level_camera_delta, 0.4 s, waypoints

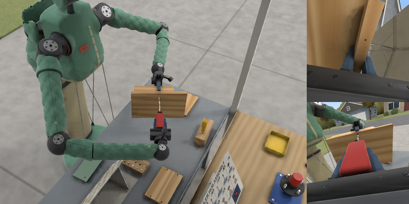R 59 1261 1106, -1 0 100, 100 0 1, 42. L 56 1260 1350, 2 0 -100, 1 -100 0, 18. Base. Camera 1612, 1 71 71, 100 -2 0

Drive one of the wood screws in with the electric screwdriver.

R499498510500500500490 L500498500499500500484 B500500500
